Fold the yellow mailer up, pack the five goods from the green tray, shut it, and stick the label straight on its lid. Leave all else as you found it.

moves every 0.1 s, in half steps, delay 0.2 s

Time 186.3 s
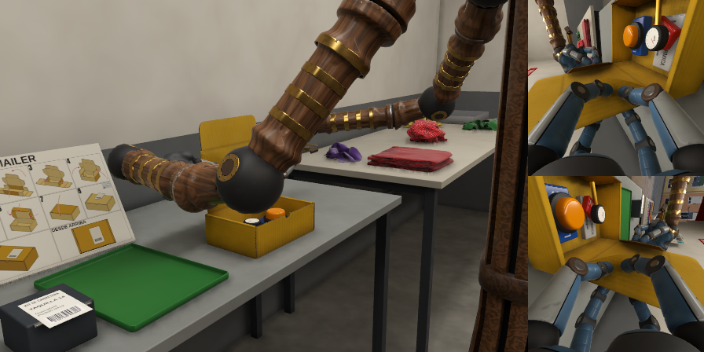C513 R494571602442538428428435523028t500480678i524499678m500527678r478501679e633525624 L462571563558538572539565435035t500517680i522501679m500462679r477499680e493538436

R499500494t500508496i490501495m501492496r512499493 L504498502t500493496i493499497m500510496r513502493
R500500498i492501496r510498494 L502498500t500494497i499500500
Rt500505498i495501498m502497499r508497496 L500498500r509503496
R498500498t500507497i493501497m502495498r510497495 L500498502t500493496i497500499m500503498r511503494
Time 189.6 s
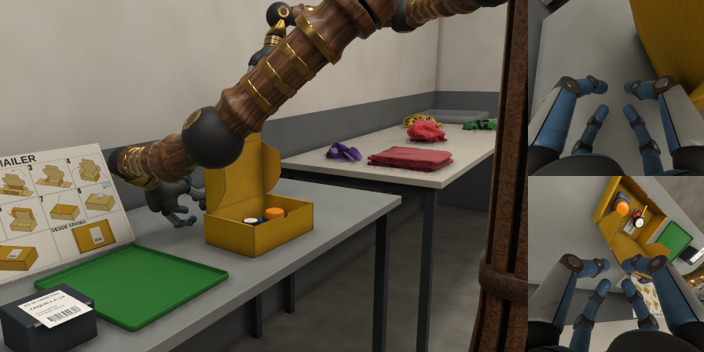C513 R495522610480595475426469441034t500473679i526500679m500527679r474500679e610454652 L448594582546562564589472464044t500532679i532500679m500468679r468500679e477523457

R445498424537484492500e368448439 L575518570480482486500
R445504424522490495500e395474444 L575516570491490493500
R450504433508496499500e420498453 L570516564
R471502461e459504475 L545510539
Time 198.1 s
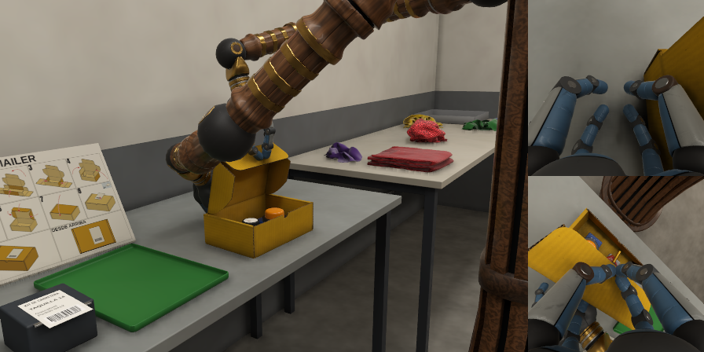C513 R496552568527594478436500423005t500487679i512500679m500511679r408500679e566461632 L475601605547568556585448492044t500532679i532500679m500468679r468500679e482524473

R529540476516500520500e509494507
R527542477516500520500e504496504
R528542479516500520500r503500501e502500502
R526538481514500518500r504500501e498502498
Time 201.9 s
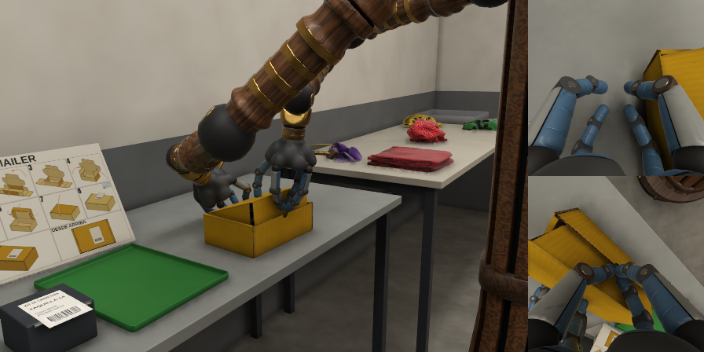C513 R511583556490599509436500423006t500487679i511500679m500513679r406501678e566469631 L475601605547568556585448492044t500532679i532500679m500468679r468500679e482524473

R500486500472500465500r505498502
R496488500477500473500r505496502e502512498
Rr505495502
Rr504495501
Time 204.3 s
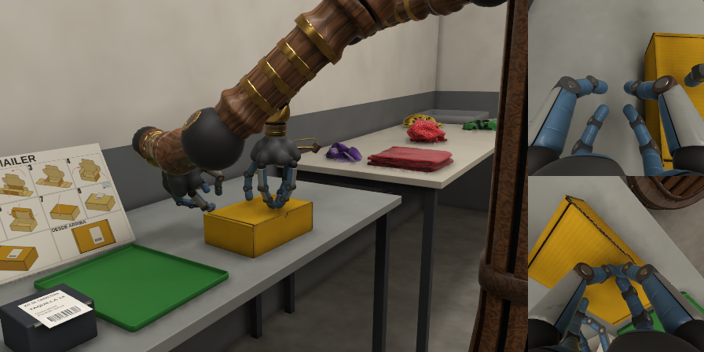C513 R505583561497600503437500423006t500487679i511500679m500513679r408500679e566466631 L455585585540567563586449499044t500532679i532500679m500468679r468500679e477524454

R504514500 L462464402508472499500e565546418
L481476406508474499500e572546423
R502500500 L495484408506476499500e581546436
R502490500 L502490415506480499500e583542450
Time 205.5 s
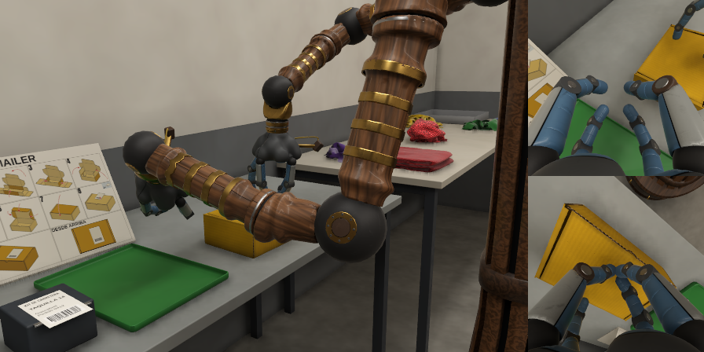C513 R505581563496600504424500435006t500487679i511500679m499513679r408500679e567466633 L443571530500555583578447535044t500532679i532500679m500468679r468500679e531554424

R500496514498526498500 L502500445504486500500
R500498514498526498500 L504502447502486500500
R498496518498532498500 L503502437502484500500e536502568
R497494525498542498500e517506508 L502506413504480500500e535498562
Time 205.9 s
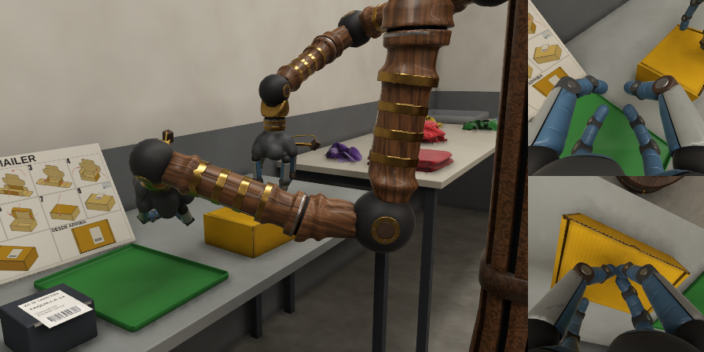C513 R504580567499600503412500453006t500487679i511500679m499513679r408500679e570468634 L443571518490552585574446541044t500532679i532500679m500468679r468500679e549559445

R497494527496552496500e519508510 L502510395506476499500e532496551
R495494529496556496500 L499510387508472499500e529498521
R496494531496556496500 L499510385508472499500e528500495
R498492532496558496500 L498508381508470499500e526502481
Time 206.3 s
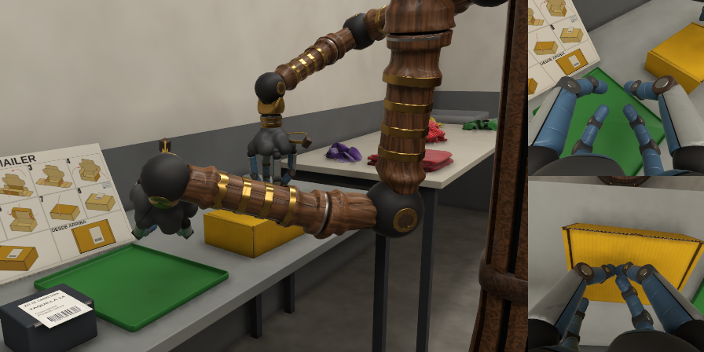C513 R503579572501600500401501486006t500487679i511500679m499513679r408500679e574470636 L442572497476548584566444551044t500532679i532500679m500468679r468500679e558559461

R496492535496560496500 L498510377508470499500e524502477
R496492533496558496500 L496510378508470501500e516502482
R496494533496558496500 L496510378508470501500
R498494532496560496500 L496510380508470499500
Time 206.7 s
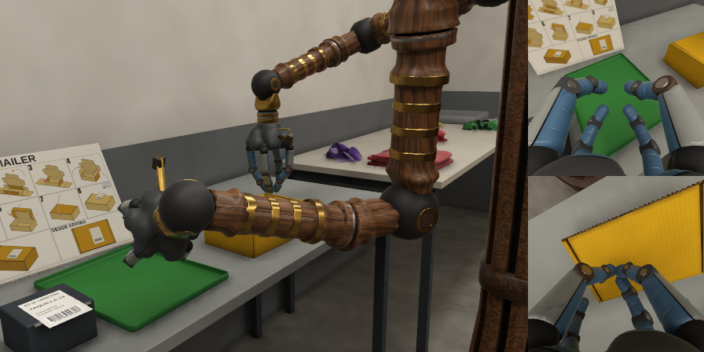C513 R502577580503600495405505532006t500487679i511500679m499513679r408500679e580473639 L441574470456542579553441561044t500532679i532500679m500468679r468500679e564559459

R498492532496560496500e527512509 L496510380508468499500e503500488
R496492533496558496500e525508509 L496510380508468501500
R498494532496558496500e527510509 L496510382508470501500
R498494532496560496500e529512509 L492512380506476501500e486502465
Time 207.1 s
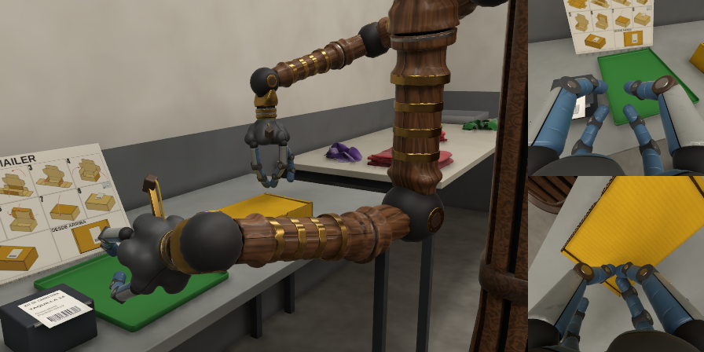C513 R501575587503599490430509571006t500487679i511500679m499513679r408500679e587476641 L439575443439537570537436567044t500532679i532500679m500468679r468500679e565559457

R496492535496560496500e527512507 L485518391504484500500
R498492532496560496500e527512507 L461540444
R497494529496554496500e523510505 L441558495
R498498518498532498500 L459540513498498500500
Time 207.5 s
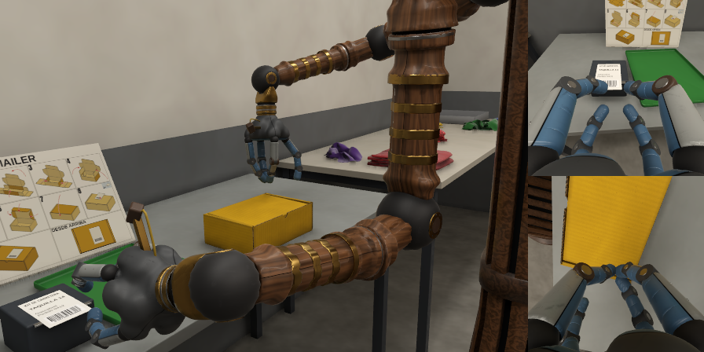C513 R500573595500599485470514594006t500487679i511500679m499513679r408500679e593479643 L435579418428534561527433569044t500532679i532500679m500468679r469500679e561560449

L489514507
R504498500
R504498498500500502500
hold
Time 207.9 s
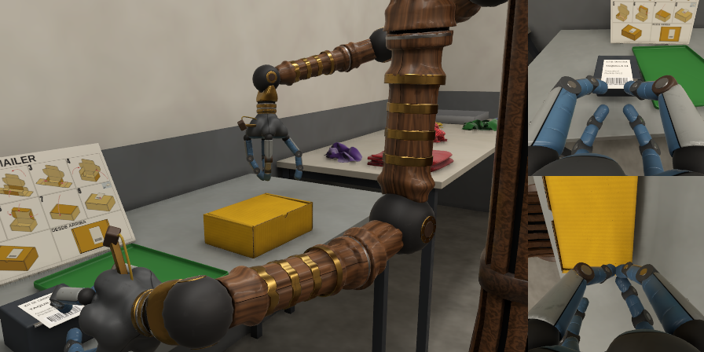C513 R499573598498599484490516598006t500487679i511500679m499513679r408500679e596480644 L428586420428534561527433569044t500532679i532500679m500468679r469500679e557560445

hold
Rt500489500i512500500m501511500r503500500 L489510511
Ri513500500r509500500 L478520521
Rr512500500 L476524523
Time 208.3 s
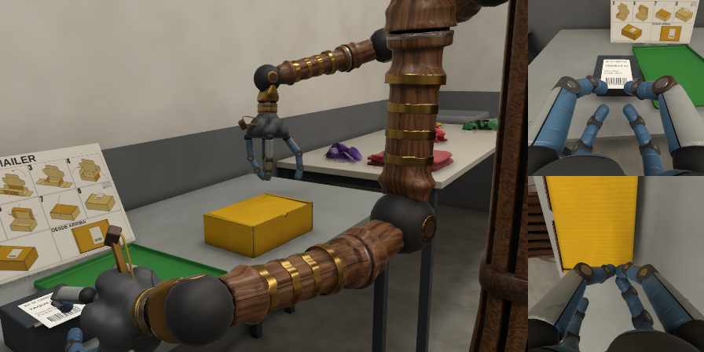C513 R500573598498599484491516598007t500487679i511500679m499513679r408500679e597480644 L428586420428534560527433570044t500532679i532500679m500468679r469500679e557560445

Rm500504500r512500500 L476524521
R502500500r512500500 L473516525
Rr512500500 L471506528
Rr512500500 L476502521
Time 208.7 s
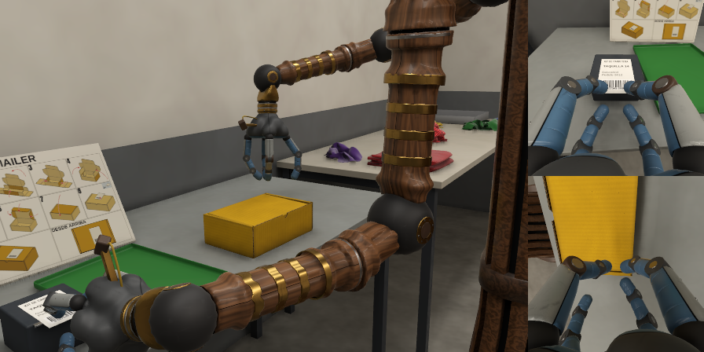C513 R500573598498599484490516598027t500477679i523500679m500523679r421500679e597480644 L422592426428534561527433569044t500532679i532500679m500468679r469500679e556560444

Rr512500500 L484500514
Rr512500500 L493500507
Rr512500500
Rr512500500
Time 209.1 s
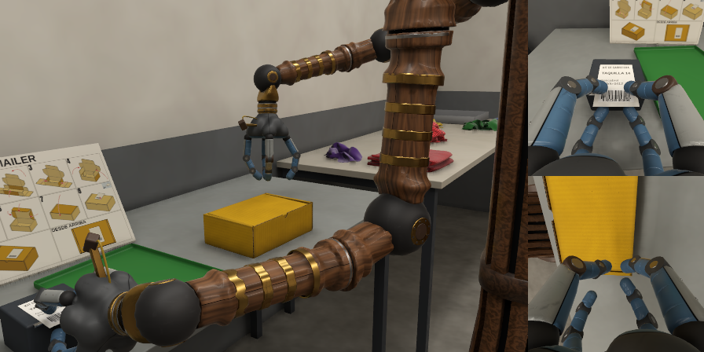C513 R500573598498599484490516598027t500477679i524500679m500523679r435500679e597480644 L417592430428534561527433570044t500532679i532500679m500468679r469500679e554560443

Rr512500500
Rr512500500
Rr512500500
Rr512500500
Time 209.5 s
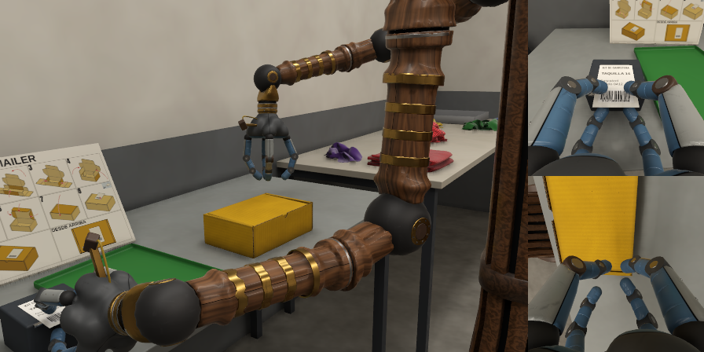C513 R500573598498599484490516598027t500477679i524500679m500523679r450500679e597480644 L417592430428534560527433570044t500532679i532500679m500468679r469500679e554560444

Rr512500500 Lr501500500
Rr512500500 Lt500494500i494500500m500506500r506500500
Rr513500500 Lt500489500i488500500m500512500r512500500
Rt500502499i497500499m500498499r502500499 Lt500488500i488500500m500512500r513500500
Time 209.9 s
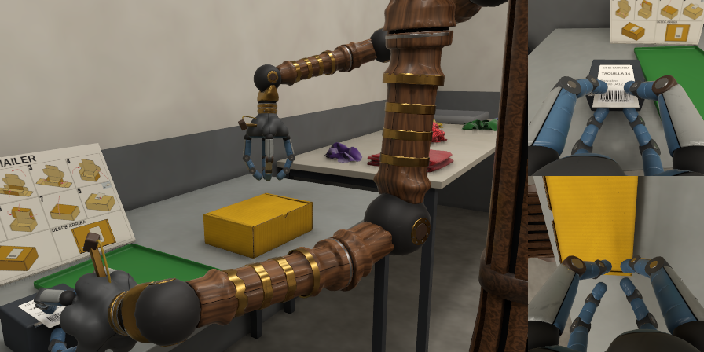C513 R500573598498599484490516598027t500477679i524500679m500523679r464500679e597480644 L417592430428534560527433570043t500531679i532500679m500468679r469500679e554560444

Rt500500499i500500499m500501500r506500499 Lt500488500i487500500m500513500r513500500
Rt500499500m500501500r504500500 Lt500498499i496500498m500504498r504500498
Ri501500500 Lt500494497i490500495m500510495r510500495
Lt500496500i496500500m500504500r503500500
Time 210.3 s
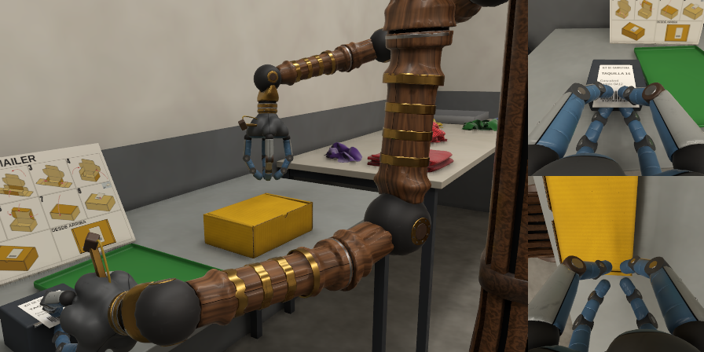C513 R500573598498599484490516598026t500477678i523500678m500523678r473500679e597480644 L417592430428534560527433570015t500517679i518500680m500482680r483500680e554560444

Lt500496499i495500498m500505498r506500498
Lt500494497i490500495m500510495r511500494
Lt500491494i485500490m500515490r516500489
Lm500513492r514500491
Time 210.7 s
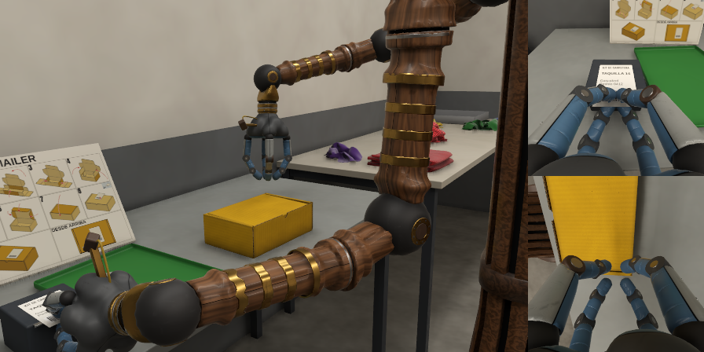C513 R500573598498599484490516598028t500476679i524500678m500524679r476500679e597480644 L417592430428534560527433570006t500513678i513500677m500487677r487500678e555560444

Li487498492
hold
L502502498
hold
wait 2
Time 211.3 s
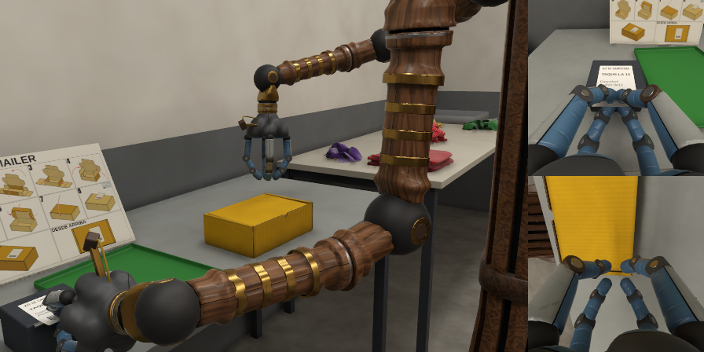C513 R500573598498599484490516598028t500476679i524500678m500524679r476500679e597480644 L416592430428534560527433570003t500512677i512501676m500489676r489500676e554560443

hold
Le505500493
hold
hold
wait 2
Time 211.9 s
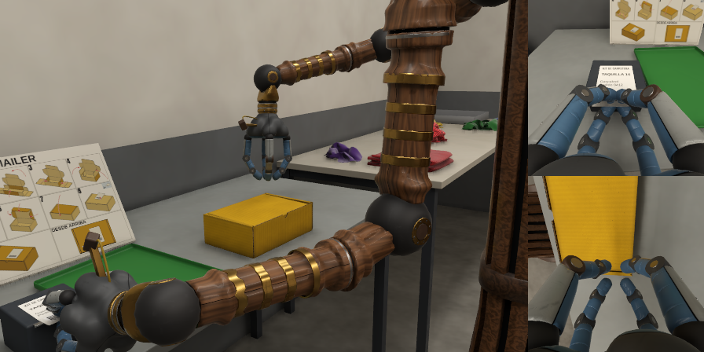C513 R500573598498599484490516598028t500476679i524500678m500524679r476500679e597480644 L416592430428534560527433570003t500512677i512501676m500489676r489500676e555560443

Li487497492m499511493
hold
Le505500493
hold
hold
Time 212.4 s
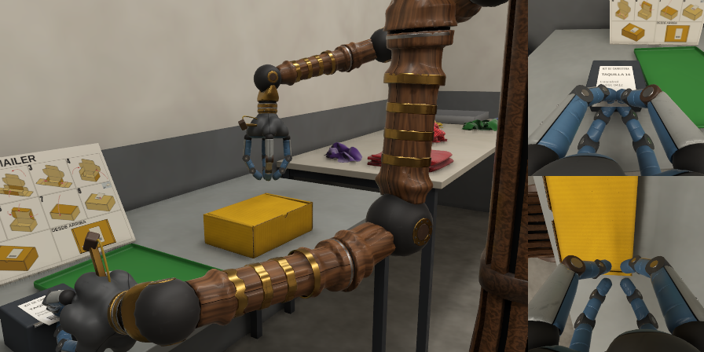C513 R500573598498599484490516598028t500476679i524500678m500524679r476500679e597480644 L416592430428534560527433569003t500512677i512501676m500489676r489500676e555560443

hold
hold
Le505500493
hold
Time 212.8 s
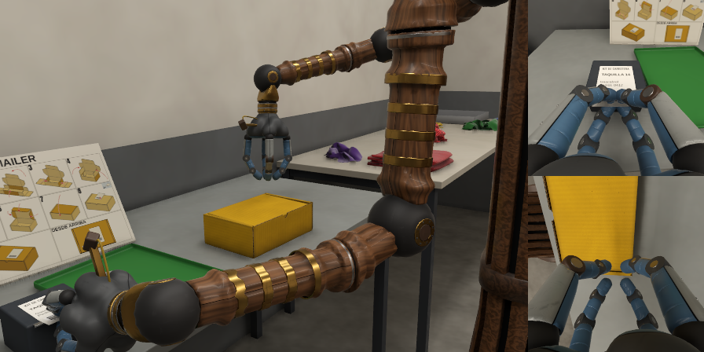C513 R500573598498599484490516598028t500476679i524500678m500524679r476500679e597480644 L416592430428534560527433569003t500512677i512501676m500489676r489500676e556560442

Li487496492r512500493
hold
hold
Le505500493
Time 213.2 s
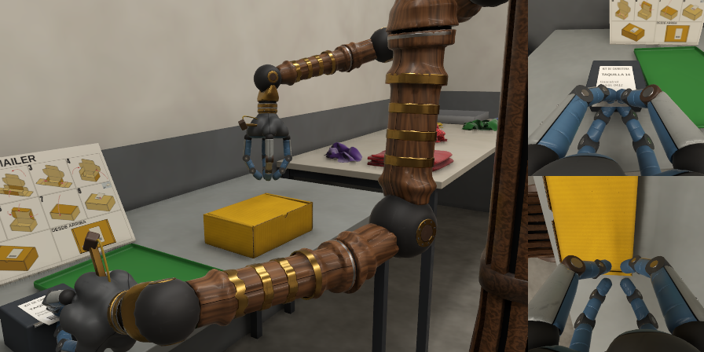C513 R500573598498599484490516598028t500476679i524500678m500524679r476500679e597480644 L416592430428534561527433569003t500512677i512501676m500489676r489500676e556560441

hold
hold
hold
Le507498491
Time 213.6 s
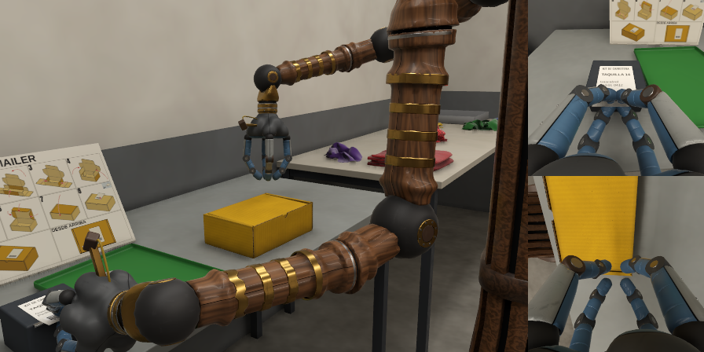C513 R500573598498599484490516598028t500476679i524500678m500524679r476500679e597480644 L416592430428534561527433570003t500512677i512501676m500489676r489500676e557560440

hold
hold
hold
L504500498
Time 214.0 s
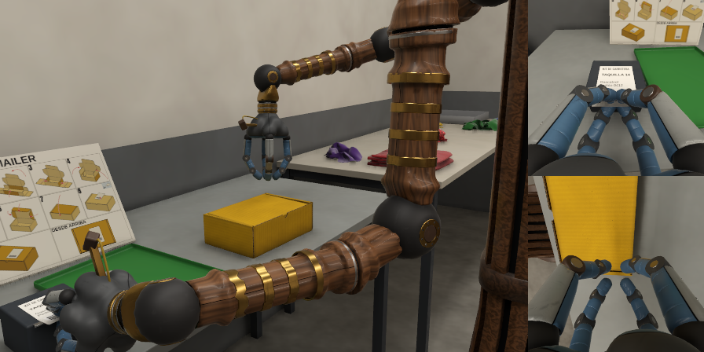C513 R500573598498599484490516598028t500476679i524500678m500524679r476500679e597480644 L416592430428534560527433570003t500512677i512501676m500489676r489500676e557560439

L505494495i487495492m498511494
L509484493e511500491
L515474488
L520458484
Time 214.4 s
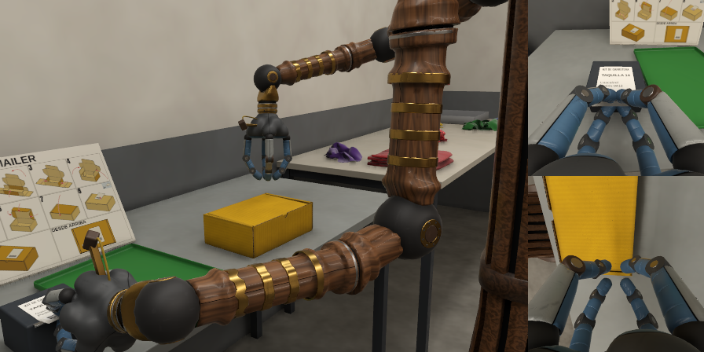C513 R500573598498599484490516598028t500476679i524500678m500524679r476500679e597480644 L416591430428534560527433570003t500512676i511500676m500489676r489500676e557560439

L526442481
L539442504
L553448536
L556462570t500494496i489497493m499512492
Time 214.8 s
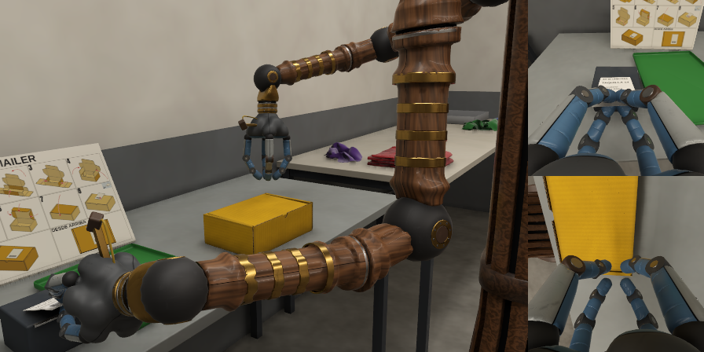C513 R500573598498599484490516598028t500476679i524500678m500524679r476500679e597480644 L420582427428535560526434570002t500511676i511499676m499489676r489500676e561560436

L555478594
L553488607
L551488607
L550488603e570476476
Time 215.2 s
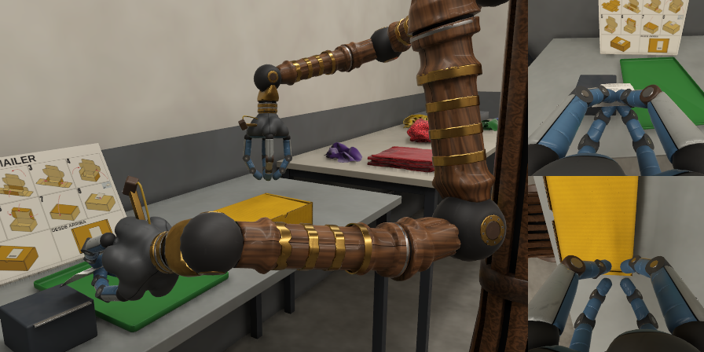C513 R500573598498599484490516598028t500476679i524500678m500524679r476500679e597480644 L432573441428535560526434570002t500511676i511499676m499489676r489500676e581557430

L550490597e559474469
L550488597e549476468
L550488601e541478471
L550488605500500500500e532482482
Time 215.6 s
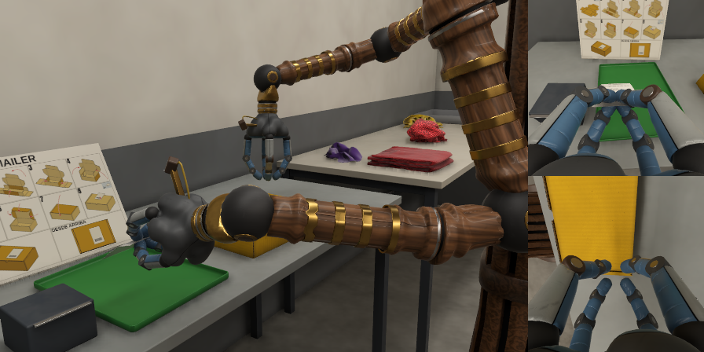C513 R500573598498599484490516598028t500476679i524500678m500524679r476500679e597480644 L443571464428535560526434570002t500511676i511499676m499489676r489500676e597551424

L550486605498500498500e523486489
L550484603498502496500e516492496
L552486603497502494500e508498503
L550486603495502495500i489498493m499512493r513499492e501502510
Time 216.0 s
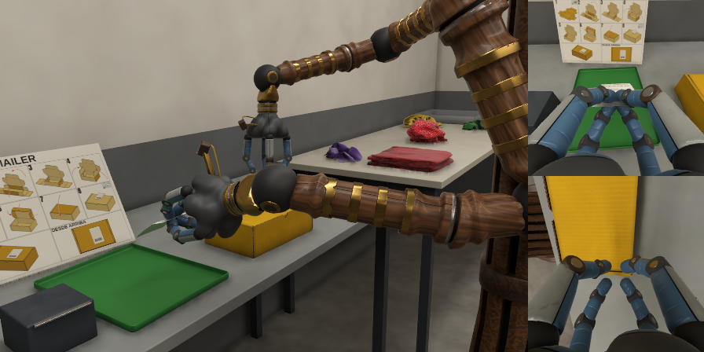C513 R500573598498599484490516598028t500476679i524500678m500524679r476500679e597480644 L453568487428536559525434571002t500511676i511499676m499489676r489500676e605547420

L550486603495502495500e493506513
L550486603495500495500e488510516
L550486603495500495500e482514520
L550486603495502495500e470516516
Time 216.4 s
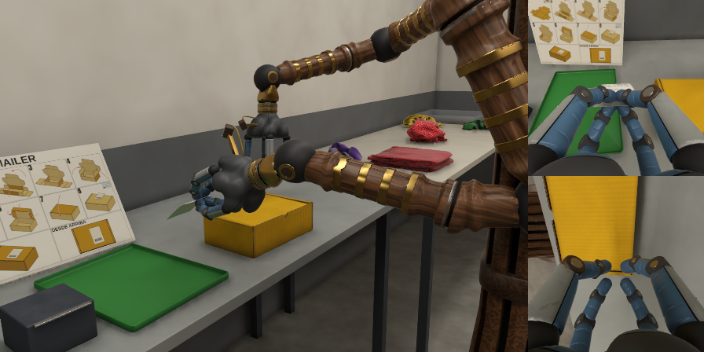C513 R500573598498599484490516598028t500476679i524500678m500524679r476500679e597480644 L465565511430541558523435573002t500511676i511500676m499489676r489500676e606547422

L552486603495502495500e457520515
L558490600495500495500e456520517
L563496595495500495500e454520519
L569498591495502493500e457518527
